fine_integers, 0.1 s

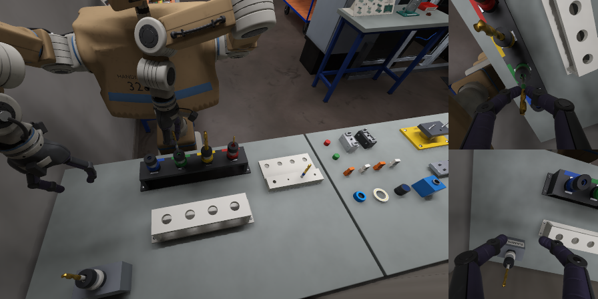R 417 -211 291, 0 0 -100, -21 98 0, 50, tips 0 -34 146, 0 33 147. L 274 28 234, 1 -1 -100, 91 -41 1, 3, tips 0 10 146, 0 -9 146. Base. Camera 702 96 738, -58 13 -81, 19 98 2
41748,-21072,29114,-3255,31241,54,4974,0,-3352,14598,0,3282,14653,27433,2808,23407,26252,17073,7,300,0,1037,14551,0,-922,14643,0,0,0

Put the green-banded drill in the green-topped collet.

41736,-21070,29117,-3255,31239,60,5023,0,-3401,14601,0,3336,14655,27439,2833,22354,26390,17164,-156,0,0,388,14275,0,157,14186,0,1,-2
